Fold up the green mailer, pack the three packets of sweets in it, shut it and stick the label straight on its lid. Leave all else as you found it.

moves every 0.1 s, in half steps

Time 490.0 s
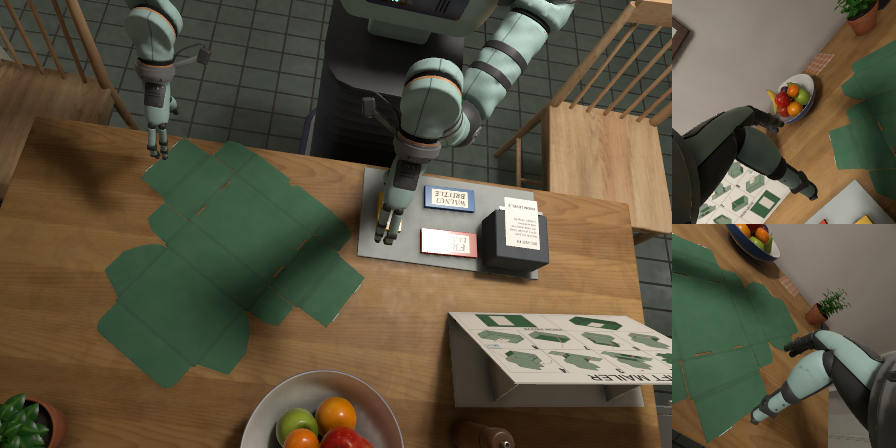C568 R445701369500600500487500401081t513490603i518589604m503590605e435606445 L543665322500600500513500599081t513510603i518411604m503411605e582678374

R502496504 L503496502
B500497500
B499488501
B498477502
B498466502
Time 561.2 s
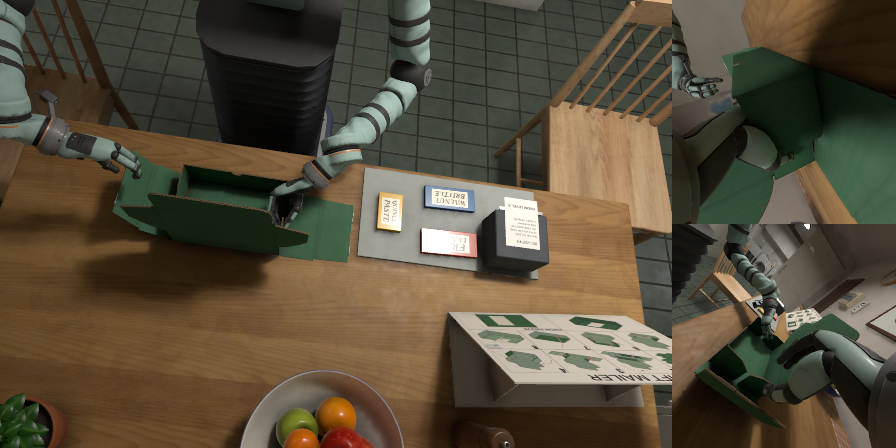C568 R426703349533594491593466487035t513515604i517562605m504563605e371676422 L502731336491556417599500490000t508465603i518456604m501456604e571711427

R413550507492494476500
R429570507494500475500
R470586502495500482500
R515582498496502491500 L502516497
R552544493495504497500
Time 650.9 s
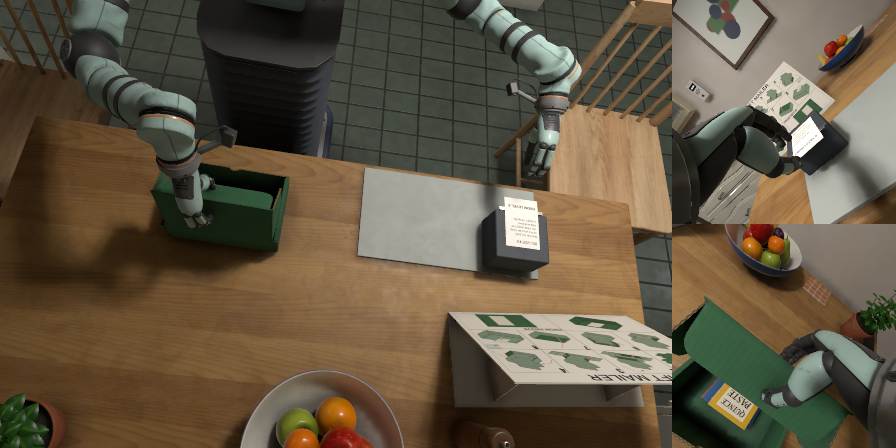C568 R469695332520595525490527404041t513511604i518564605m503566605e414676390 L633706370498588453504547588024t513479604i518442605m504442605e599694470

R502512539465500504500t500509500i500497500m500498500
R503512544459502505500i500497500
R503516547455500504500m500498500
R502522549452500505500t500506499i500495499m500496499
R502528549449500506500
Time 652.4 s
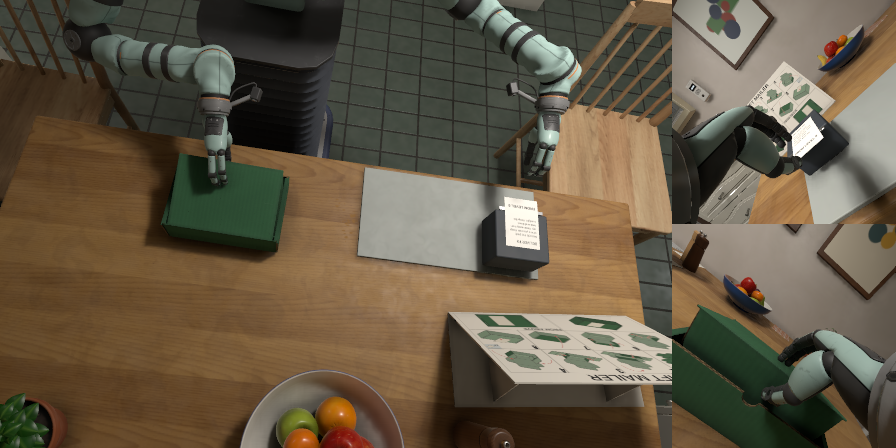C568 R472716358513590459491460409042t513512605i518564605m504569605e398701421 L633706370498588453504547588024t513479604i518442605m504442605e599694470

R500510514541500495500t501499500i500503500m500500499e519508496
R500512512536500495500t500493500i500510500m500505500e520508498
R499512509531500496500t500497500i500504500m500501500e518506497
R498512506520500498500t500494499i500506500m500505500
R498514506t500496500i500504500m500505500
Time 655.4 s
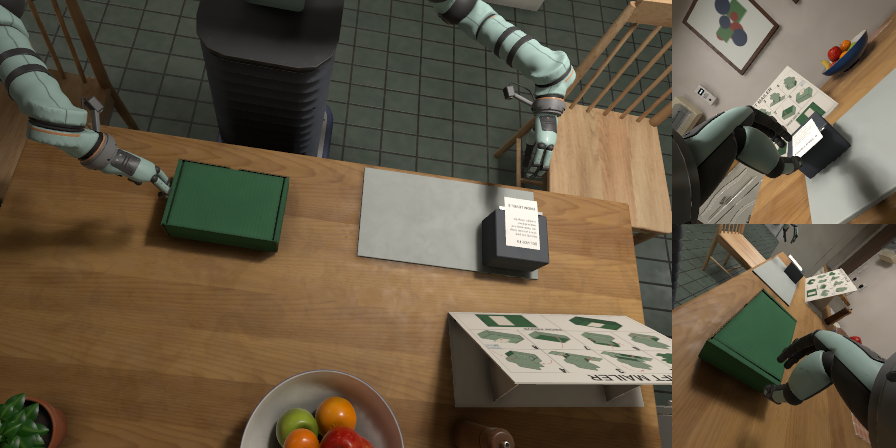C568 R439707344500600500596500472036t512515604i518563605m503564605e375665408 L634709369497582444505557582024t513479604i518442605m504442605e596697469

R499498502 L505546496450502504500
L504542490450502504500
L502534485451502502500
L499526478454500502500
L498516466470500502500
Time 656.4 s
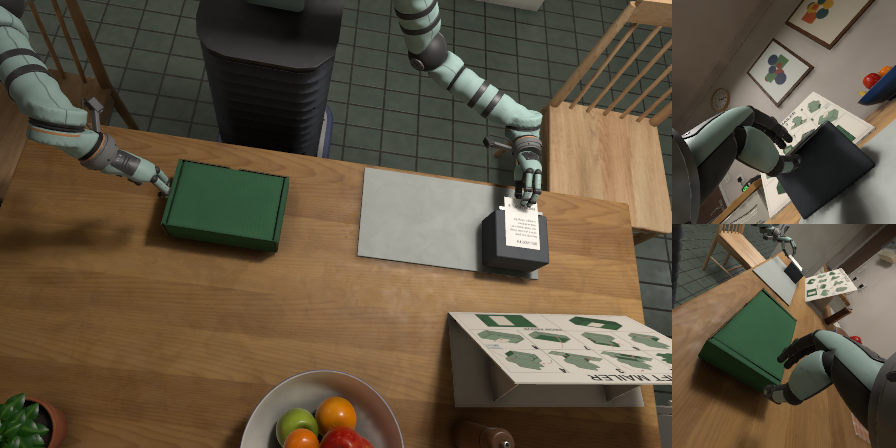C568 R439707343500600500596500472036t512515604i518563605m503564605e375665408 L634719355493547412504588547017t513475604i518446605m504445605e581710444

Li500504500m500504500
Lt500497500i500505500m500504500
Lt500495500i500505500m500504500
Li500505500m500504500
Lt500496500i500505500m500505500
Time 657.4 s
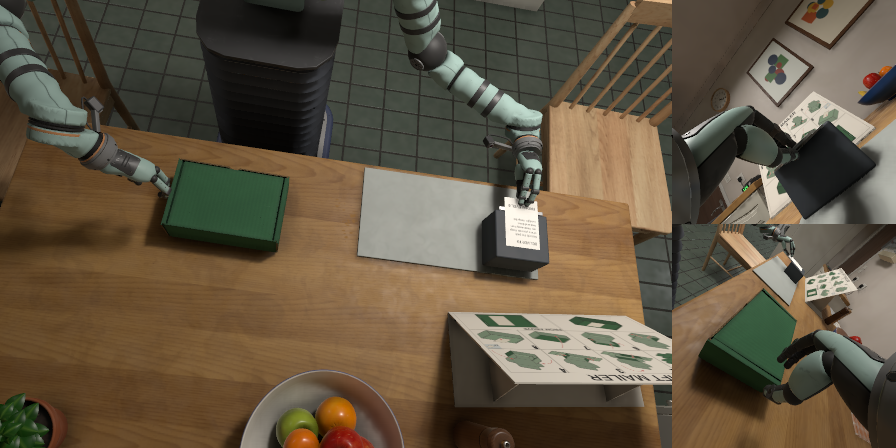C568 R439707344500600500596500472036t512515604i518563605m503564605e375665408 L634719355493547412504588547000t513468605i518456606m504455605e581710444

Lt502479490i499515493m500506496
Lt503474487i498519490m500509495
L499496502
L501484503t504477488
L501468506
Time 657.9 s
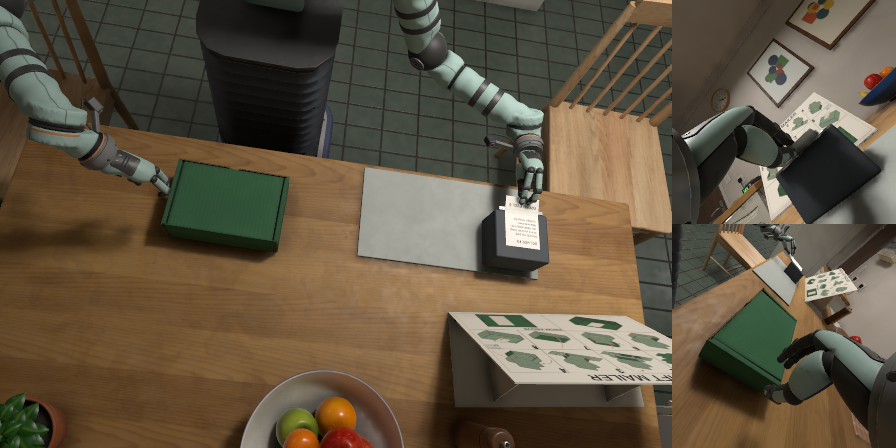C568 R439707343500600500596500472036t512515604i518563605m503564605e375665408 L634717354493547412504588547000t513465603i518457605m502457604e581710444

L501450513i498517491
L502436520500502500500t502478489
R498496503500500500500 L501418524502508501500
L501410524504516500500
L499424516511520497500
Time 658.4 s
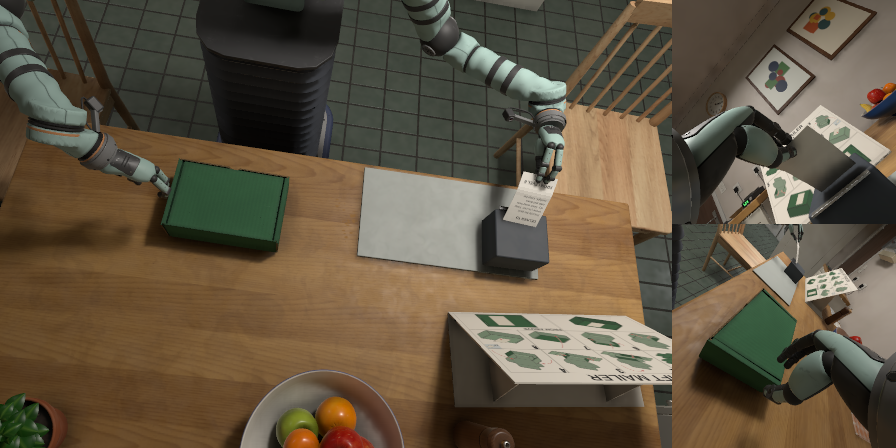C568 R439707344500600500596500472036t512515604i518563605m503564605e375665408 L634697360486551415508586550000t513464603i518457605m502457604e588707453

L492446502520518494500
L473464478528516489500
L457474459534514488500
L440478441535512489500
L423480430536510487500
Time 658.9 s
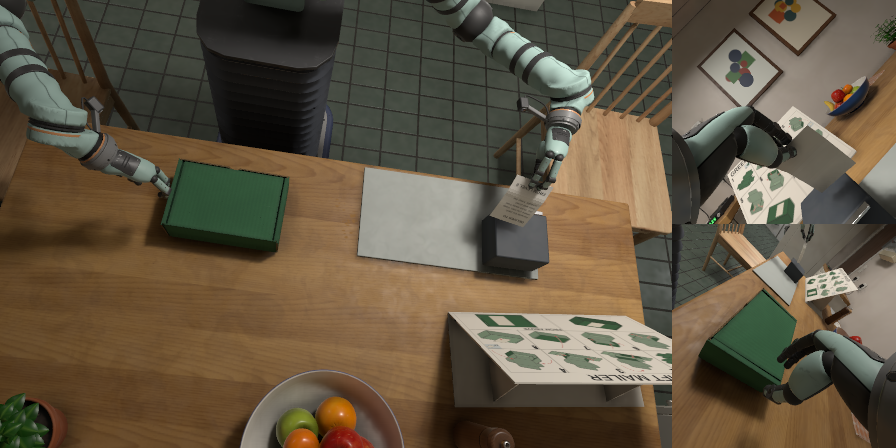C568 R439707343500600500596500472036t512515604i518563605m503564605e375665408 L623691350482575436524566571000t513464603i518457605m502457604e603694455

L412482426535512486500e547448452
L406484424535512486500e543444432
L399486427536512487500
L397486438535512489500
L401488454536512487500i498518491m502508496
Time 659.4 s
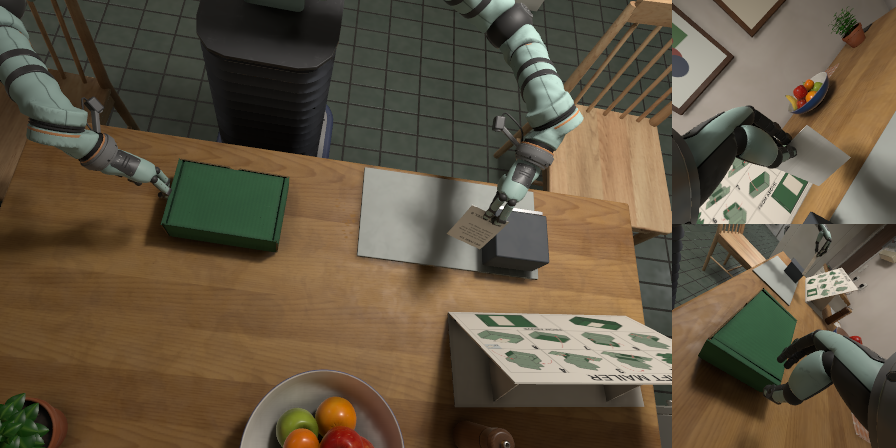C568 R439707343500600500596500472036t512515604i518563605m503564605e375665408 L596689331487594468539535585000t513464603i518457605m502457604e615677437

L408490473532510487500
L414492493e497480456
L416494509497496501500
L412496516488492504500
L410498519484492507500
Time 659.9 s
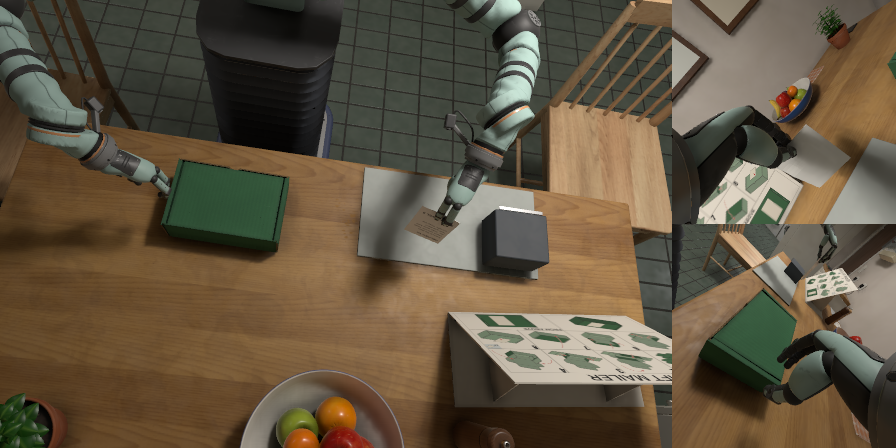C568 R439707344500600500596500472036t512515604i518563605m503564605e375665408 L573689331490596473538529588000t513464603i517457605m503457604e615673428

L407500520482492505500e471556498
L403502522483492504500t501479490i499519490e459566491
L399502521485490505500
L399502521484490507500
L398504523482492505500
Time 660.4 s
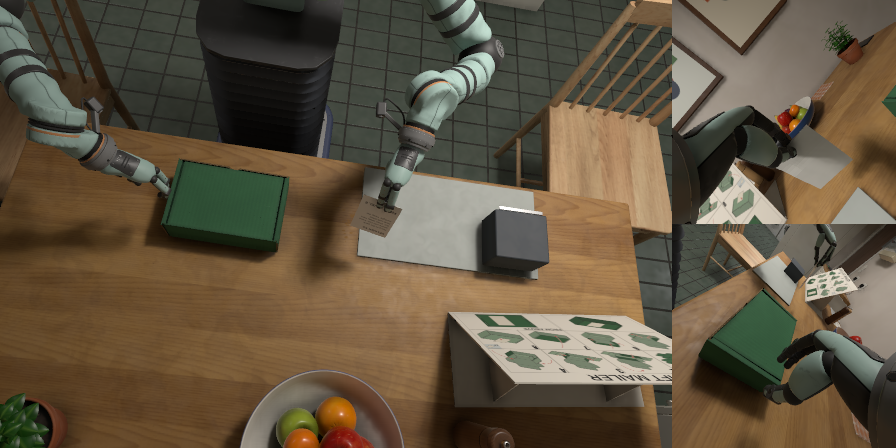C568 R439707343500600500596500472036t512515604i518563605m503564605e375665408 L545690336489590457529544585000t513464603i517457605m503457605e603690425

L399504526483492504500
L400504524485490505500
L400506524485490505500
L401508523483492504500
L402506524483492504500
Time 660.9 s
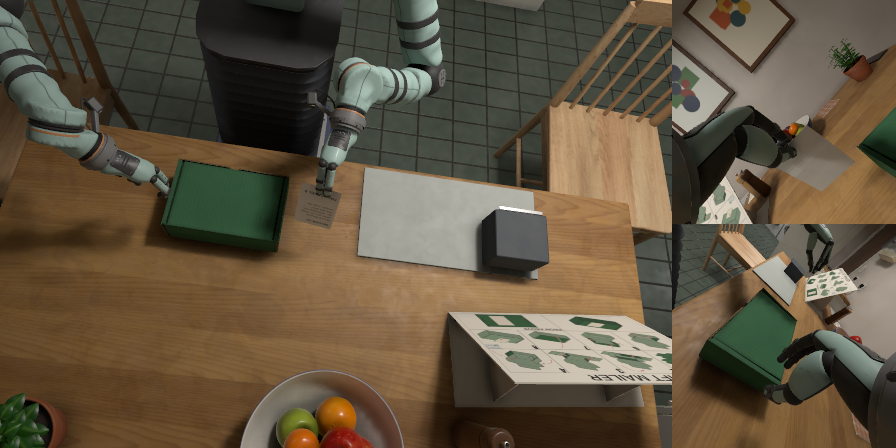C568 R439707343500600500596500472036t512515604i518563605m503564605e375665408 L517692341490582443519557580000t513464603i517457605m503457605e578708424

L405506523483490504500
L409508521483490504500
L414508519485492505500e430516510
L417508519485492505500e448506496
L423508518482490505500e458500488
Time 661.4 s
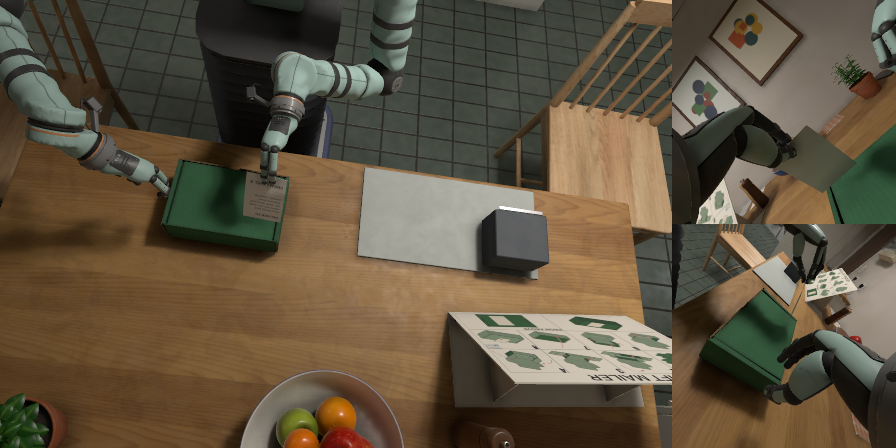C568 R439707344500600500596500472036t512515604i518563605m503564605e375665408 L492694346493572431510569572000t513464603i517457605m503457605e556715427

L429510515482492503500e459500491
L435510509478500498500e472498487
L440512502471506494500e491494477
L446516496466510490500e500490467
L453518492467512489500
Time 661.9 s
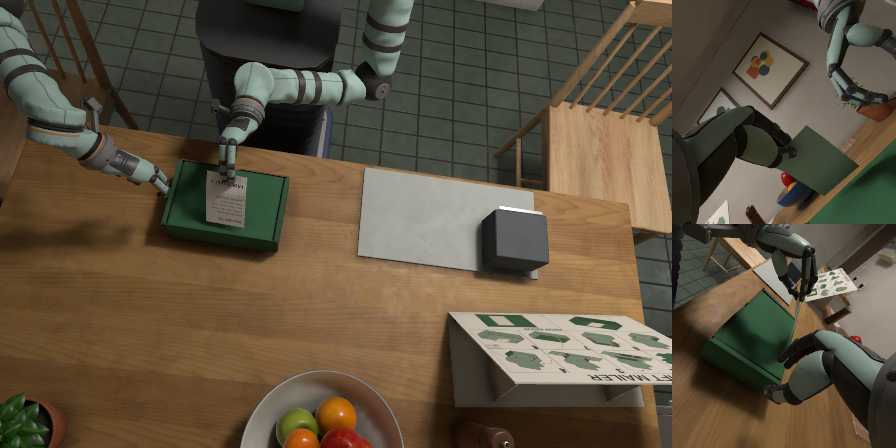C568 R439707344500600500596500472036t512515604i518563605m503564605e375665408 L475698346494552415515585551000t513464603i517457605m503457605e549714422

L474512493481508493500
L494502498494504498500
hold
hold
hold
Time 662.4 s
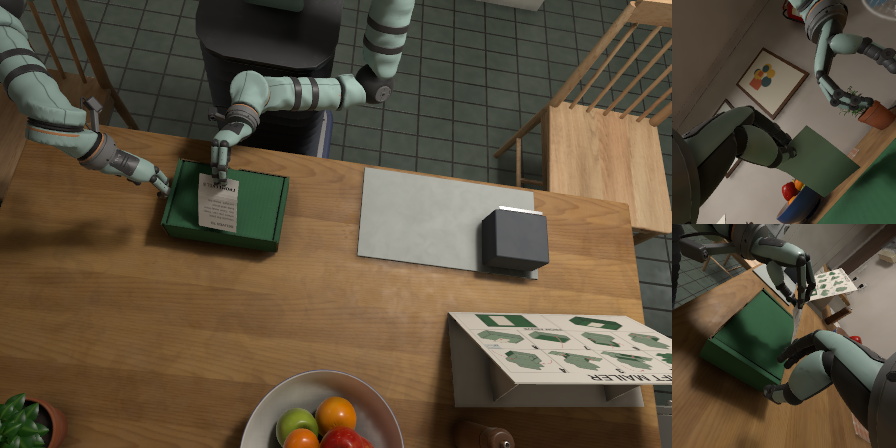C568 R439707344500600500596500472036t512515604i518563605m503564605e375665408 L472699346492547412518587545000t513464603i517457605m503457605e550713419

hold
L504498500
L507498500
hold
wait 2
L503498502500498504500
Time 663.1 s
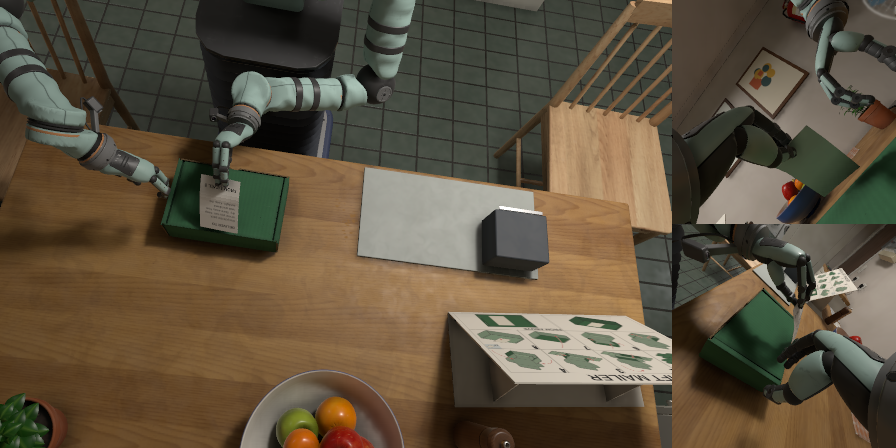C568 R439707344500600500596500472036t512515604i518563605m503564605e375665408 L473699345492547412518587545000t513464603i517457605m503457605e550713419

L507500504500498507500t501480490m501509494
L510500504502498508500
L508500503500498507500
L505498503498498506500
L502498504
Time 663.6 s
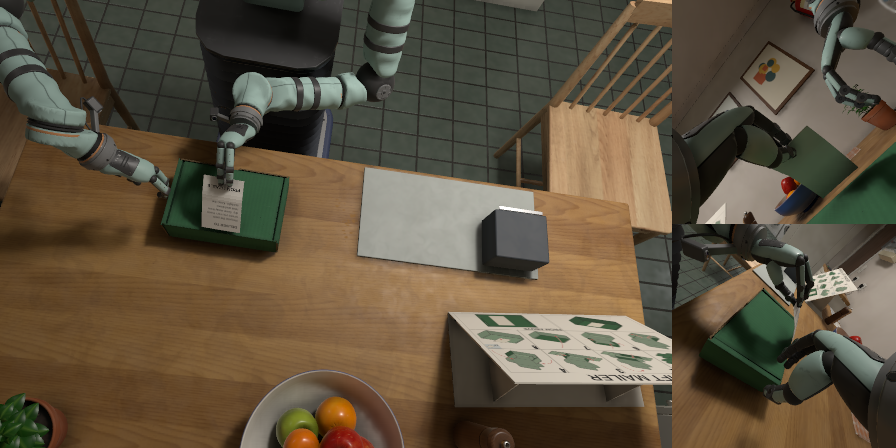C568 R439707344500600500596500472036t512515604i518563605m503564605e375665408 L474700346491547412511588546000t512464603i517457605m501457604e550713421

L502504508
L503510514
L504516519
R510498499 L504522524
R546502487500504500500 L506528525
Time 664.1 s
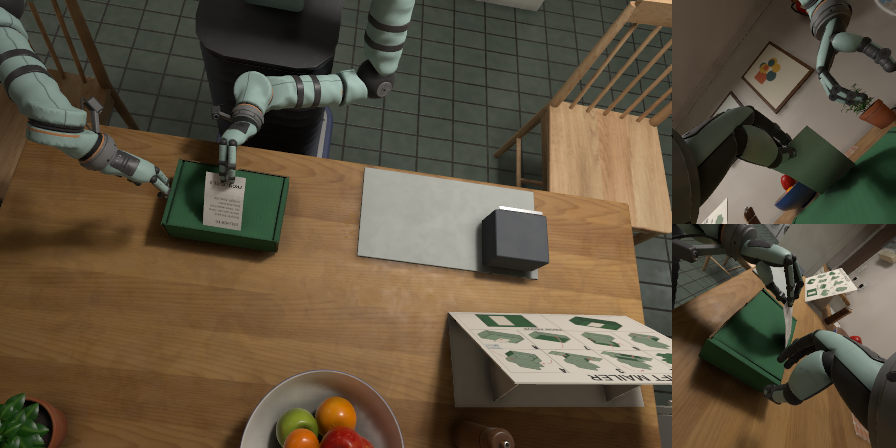C568 R440707343500600500596500472036t512515604i518563605m503564605e376665407 L475704350491547412511588546000t512464603i517457605m501457604e551714425

R584508475500508500500 L506532525
R598512472499508502500 L505532522i498520489m503510494
R591516475499508502500 L504530519e507500507
R579518484500508500500 L504528517e507500504
R570522490498506499500 L501526513m502509495
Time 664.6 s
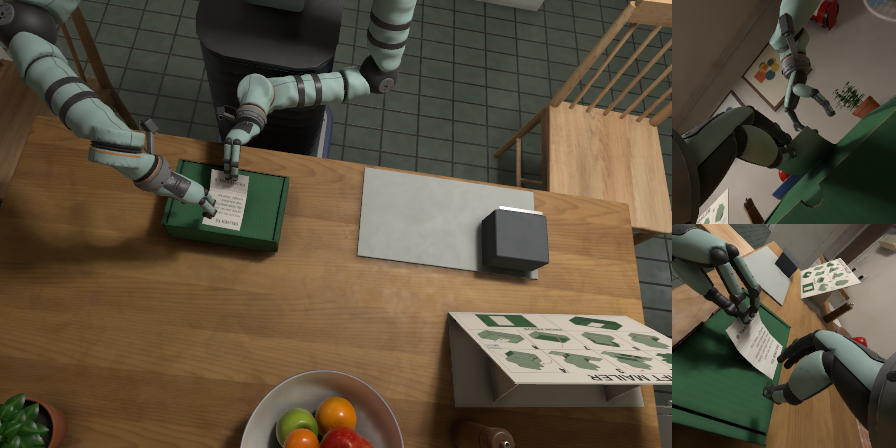C568 R462712336500600501594501465036t512515604i518563605m503564605e391669396 L476713355491547412511588546000t512464603i518458605m503457604e553715429

R563526495 L501524510
R552528497 L502520508m500507496
R529528499 L501508506i498519489m497504498
R511524502 L501500503
R502516504 Lm499507496
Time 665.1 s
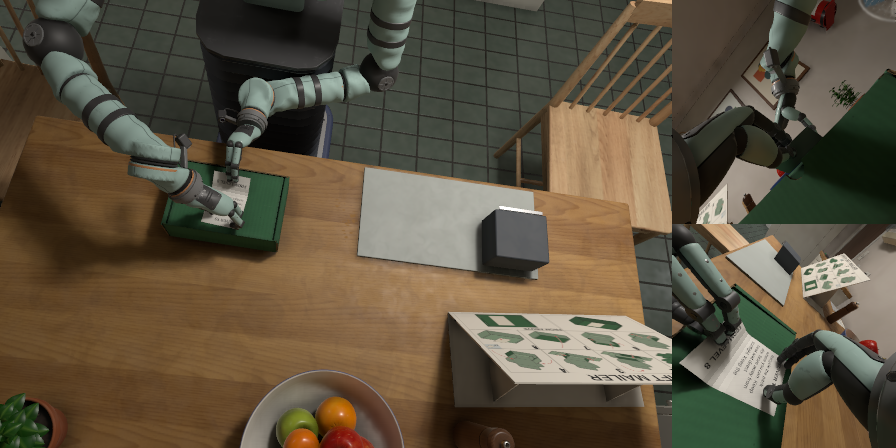C568 R473720335500600501593500464036t512515604i518563605m503564605e400674393 L476718356491547412511588546000t512465603i517458605m504457604e553716430

R501508503
R499498502i500501500
R500488507501500503500
R502488530i500501500m500500501
R505494553
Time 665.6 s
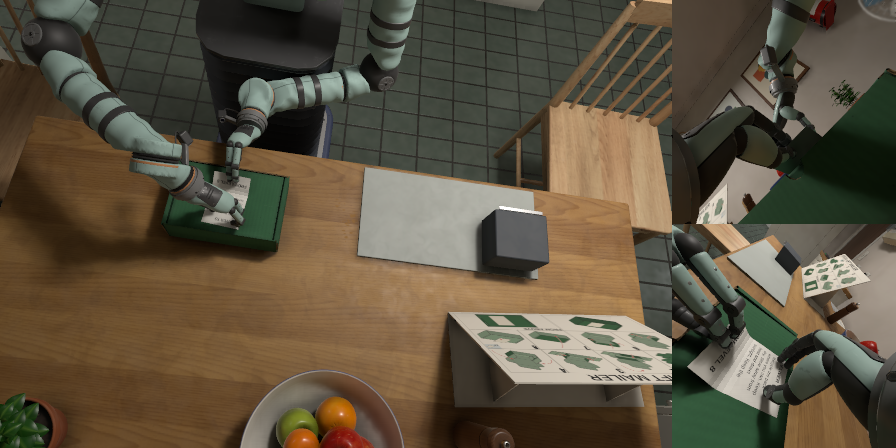C568 R473719338500600500593500464036t512515604i518564605m503564605e398673394 L476718356491547412511588546000t512465603i517458605m504457604e553716430

R503508540
R502516515 Lt503480491m500508496
R501514503
R500516500
hold
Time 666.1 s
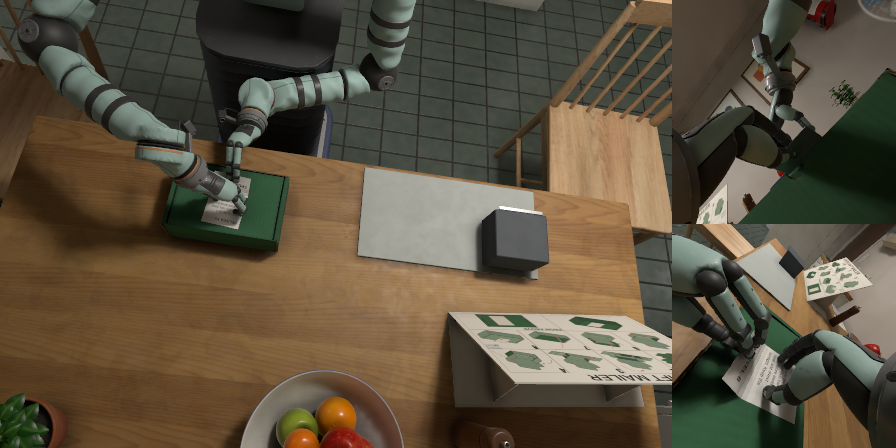C568 R474720343500600499593499464036t513514604i518563605m503563605e396675396 L476718356491547412511588546000t512465604i517458605m503458604e553716430

Lt503478489i499518490
Rt500502500
Rm501502501
Lt502484493i499514493m501506497
Rt500502501 L501492503t501494498i500505498m501502499
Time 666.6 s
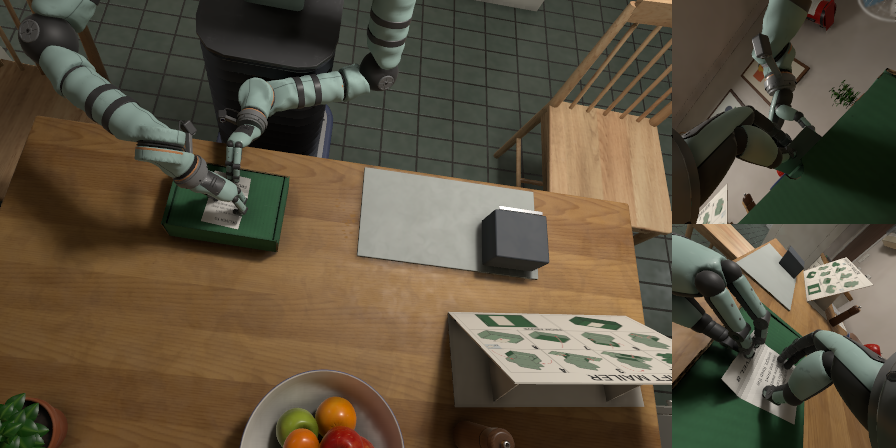C568 R474720343500600500593500464036t513514604i518563605m504563604e396675396 L476718356491547412511588546000t512465604i517458605m503457604e553716430

Rt500503501m500503502 L501490503t500501500i500499500m500499500
L501490503t500501500
Ri499502501 Lt500501500i500498500m499498500
Lt500501499i500497500m499497500
Lt500504499i500492500m500493500
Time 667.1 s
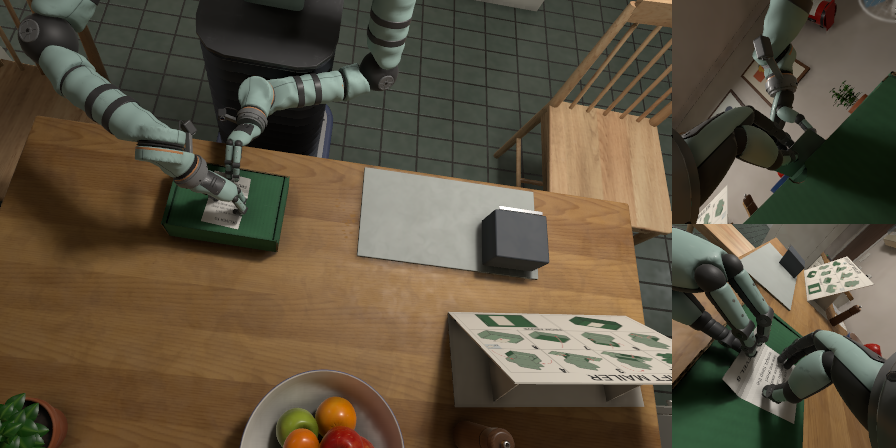C568 R474720343500600500593500464036t513515605i518563606m504563605e396675396 L476717357491547412511588546002t512470605i517456605m502455604e553716430

R499516502 Lt500507499i500491500m500492500
Rt499502499m500503501 Lt501507500m501493501
Rm500504501 L500498500t501505500i500496501
L502498501t501503500
Ri500502500 L502498508i500499500
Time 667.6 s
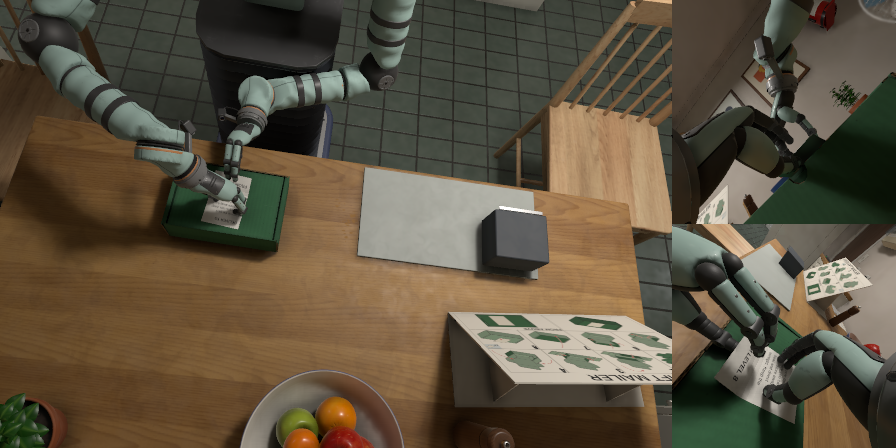C568 R474720343501600500593499464035t513515604i517563606m503563605e396675396 L476717357491547412511588546019t512478604i517447606m503447605e553716430

Rm500504502 L503498518t501500500
L503496525
Ri500502500 L504494531t500498500
Rm500505502 L503494533t500497499
L501496529
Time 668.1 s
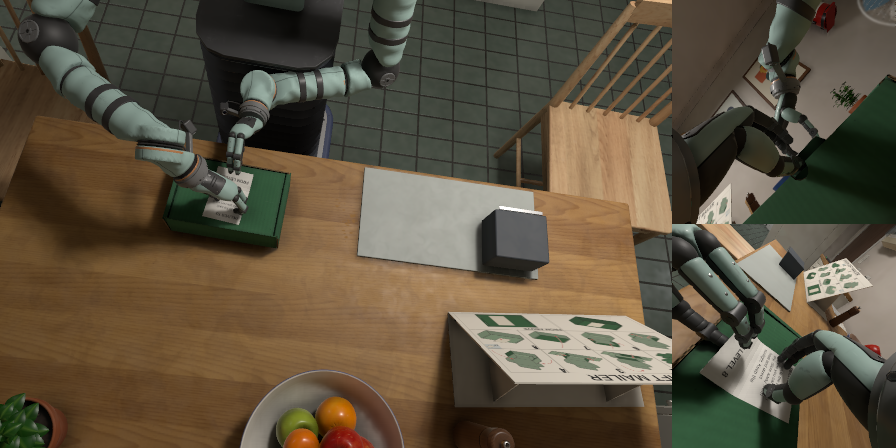C568 R474720343501600500594499465035t514516604i518564605m504562605e396675396 L476717361491546412511588545020t513479605i517447605m503447605e554716434

Ri500501500 L501496522t500496499
Rm499505502
Rm499505502
Rt498500500i500499500
Rt498499500
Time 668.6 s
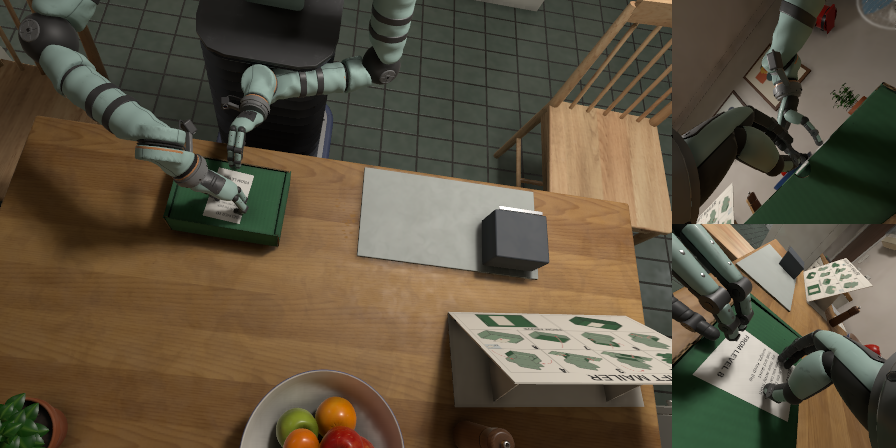C568 R474720343501600499593499464035t513516604i518565605m504563605e396675396 L476717364491547412511588546016t513475604i517447605m503447605e555717436

hold
Rt498499501m499506503 L499500497
L497500498
Rt498498501
Ri500499500
Rm498506502
Rt498497500
R498508506 L520492494512504500500t500507500i500493500m500493500
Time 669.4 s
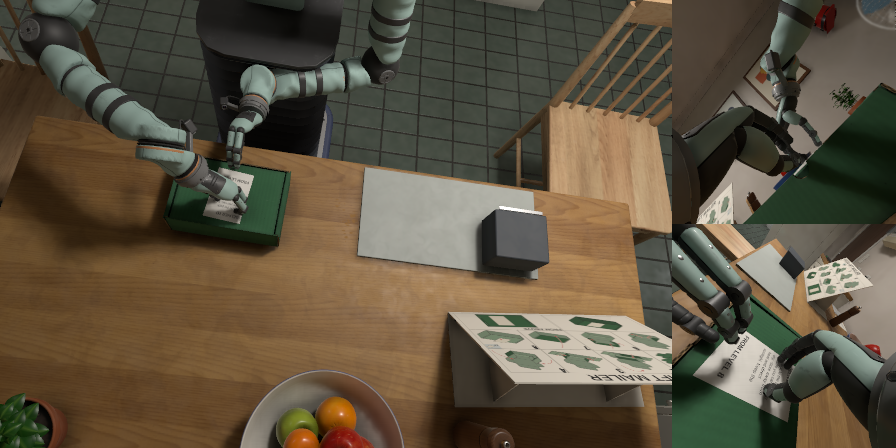C568 R474720343500600500593500464034t513517605i518563605m503563605e396675396 L476717364491547412511588546016t513475604i517447605m503447605e554717435

R499492516502502501500m499507503 L555478487531510500500e564492500
R503486533t499497500 L578466485542512501500e579486498
R507490552t501500500m501501501 L582462486544510497500t500508500i500492500m500492500e569482496
R509502550m501496498 L578462481545508493500t500511500i500489500m500489500e549482482
R503514525m501495498 L574464469546504491500e532482464
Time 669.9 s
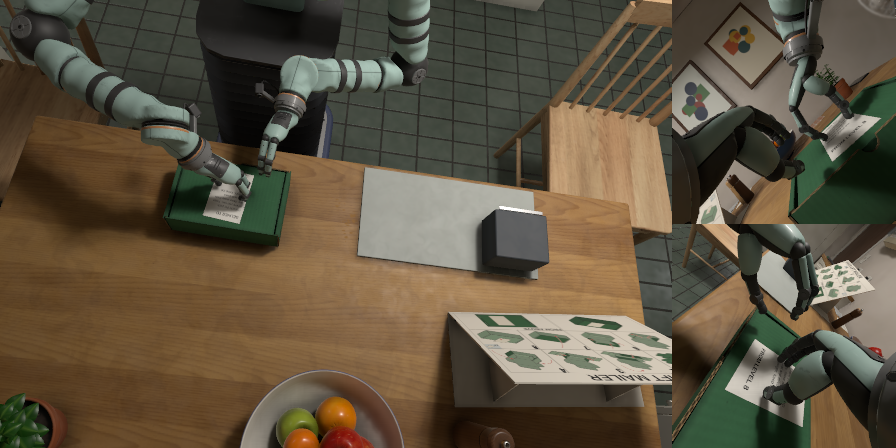C568 R475719352500600500593500463039t512514605i518563605m503568607e392675399 L495710360485576436518565574039t513486604i517435605m503435605e572713434

R500516507t501501500m501496498 L571470455547504489500e520480446
L570472442548504488500e509476430
R497500501m501497500 L568472434548504488500e500472417
R497488501 L565470427548506488500e498462406
R499484516m500497500 L547474444537504490500
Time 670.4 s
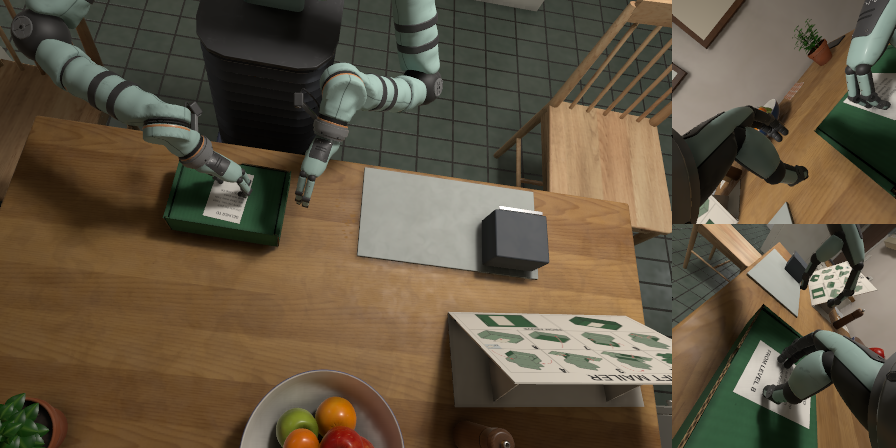C568 R475720353500600500593500464036t513515605i518563605m504564605e392676399 L515703344493597476527525593050t513492604i517429605m503430605e575705414

R504490543m500499500 L521484478517502496500
R505502548m500501500
R503514525
R500516507
R500508500 L498500499
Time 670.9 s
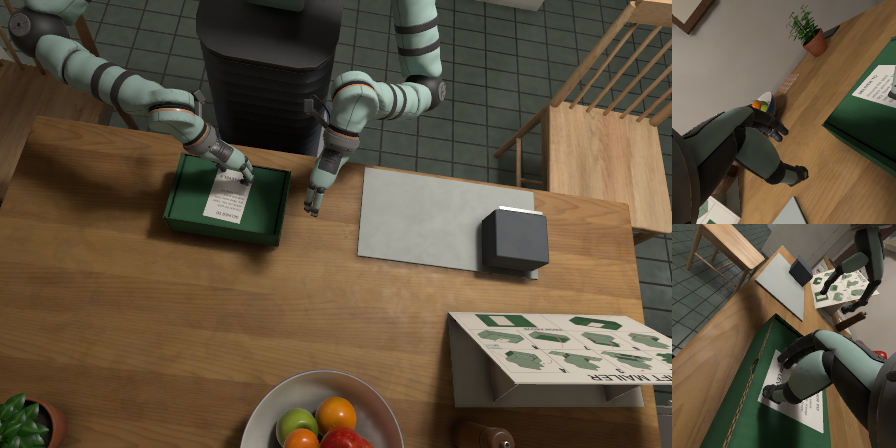C568 R476721360500600500593500464036t513515605i518563605m504563605e390677402 L518701341495598483528517594050t513492604i517429605m503430605e575703410

R500490500
R500460500
R496440500500502500500t500495499i500506500m500506500
R489446503500508500500t500489500i500512500m500511500
R479458503500512500500t500489500m500511500
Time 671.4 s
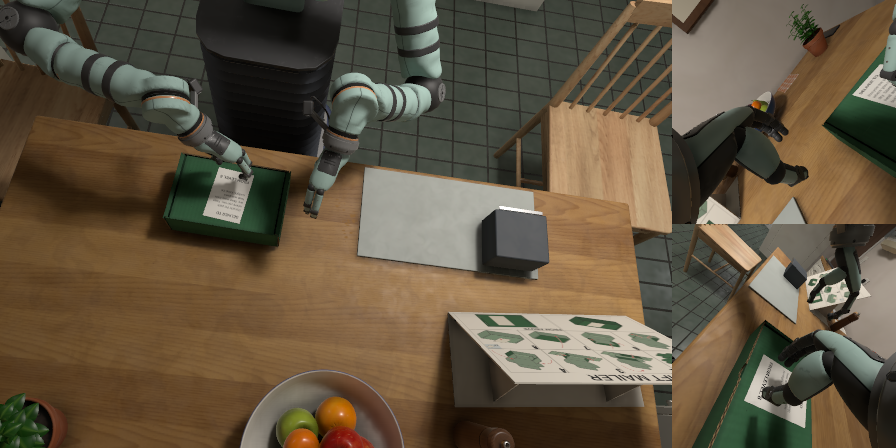C568 R475711360500600500592500461045t513511604i518569605m504569605e387672400 L518702341495598483528517594050t513492604i517429605m503430605e575703409

R467464500500514500500i500507500
R453468499500514500500
R439472499500514500500
R426476498500514500500
R414480498500512500500e449476548
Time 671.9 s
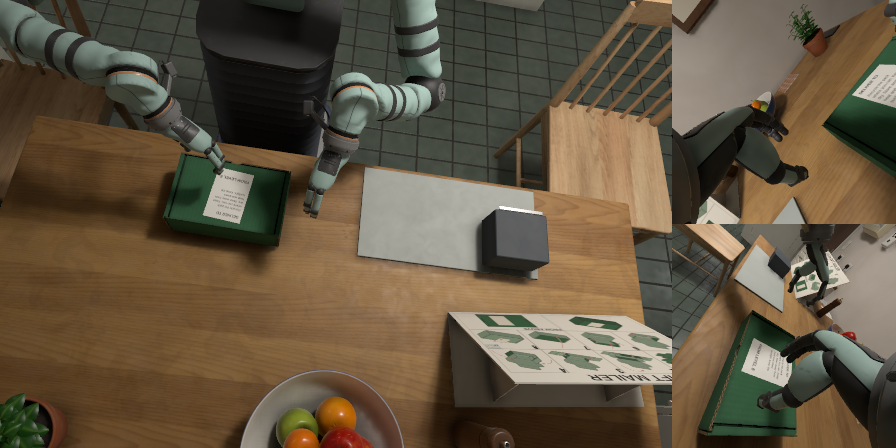C568 R460703359500600500586500449060t513503605i518575605m504576605e376664406 L518702341495598483528517594050t513492604i517429605m503430605e575703410

R402484498502512501500e445476557
R392488496502514501500
R414494498500510500500
R460496500500504500500
hold
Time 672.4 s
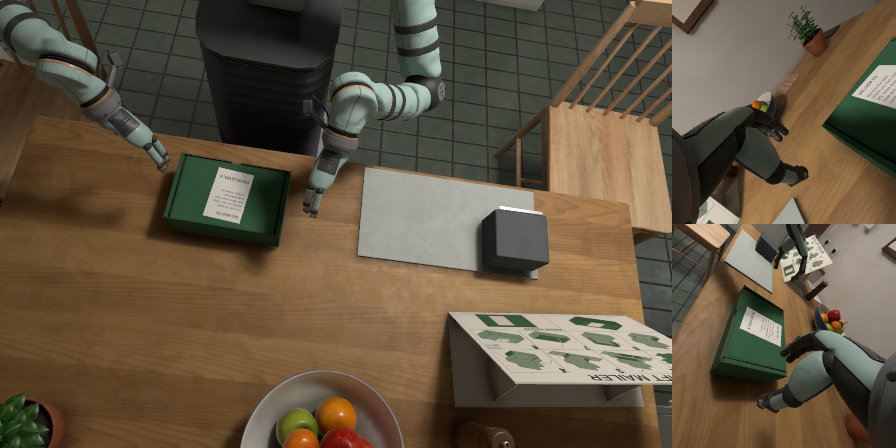C568 R437701358501600500581500441060t513503605i518575605m504576605e364658420 L517702341495598483528517594050t513492604i517429605m503430605e575703410

hold
hold
hold
hold
R503498502 L501496506
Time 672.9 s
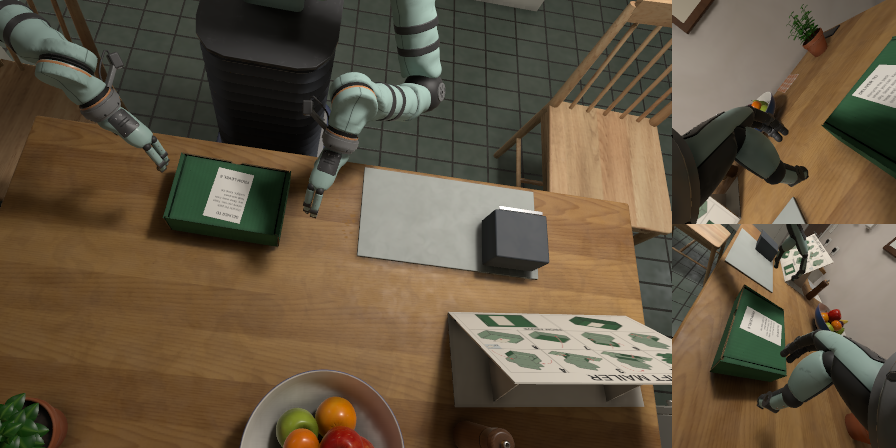C568 R438701358500600500581500441060t513503605i518575605m504576605e364658420 L517702341495598483528517594050t513492604i517429605m503430605e575703409

R504500500 L501496506
hold
hold
R501496503
hold
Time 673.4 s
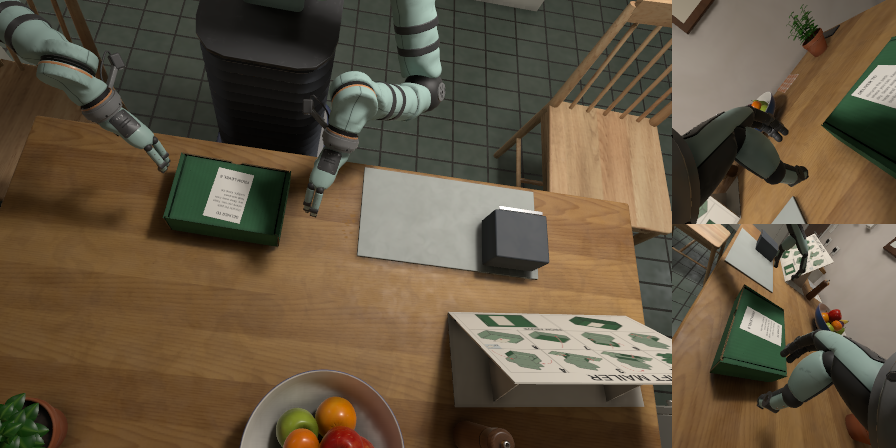C568 R438701358500600500581500441060t513503605i518575605m504576605e365658420 L517702341495598483528517594050t513492604i517429605m503430605e575703410

hold
hold
hold
hold
hold
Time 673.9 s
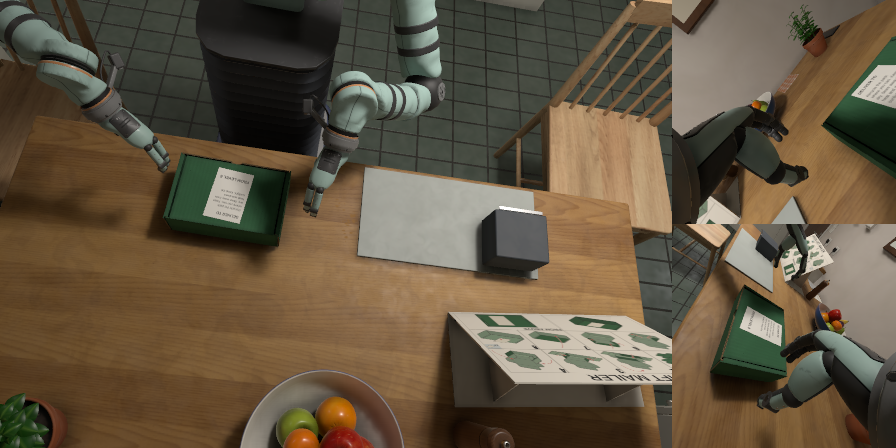C568 R438701358500600500581500441060t513503605i518575605m504576605e365658420 L517702341495598483528517594050t513492604i517429605m503430605e575703410

done
